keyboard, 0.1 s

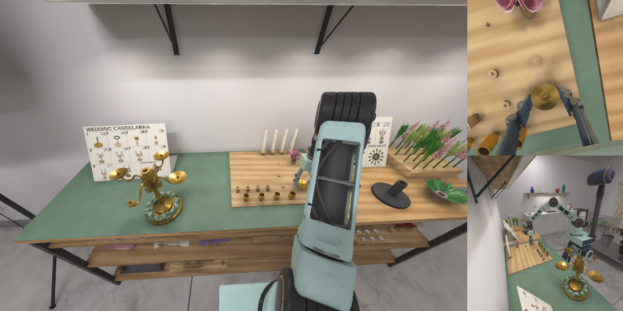R 365 639 535, 0 100 1, 100 0 4, 62. Base. Camera 676, 0 64 77, 100 0 0

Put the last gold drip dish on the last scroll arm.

> a1 r5 x8
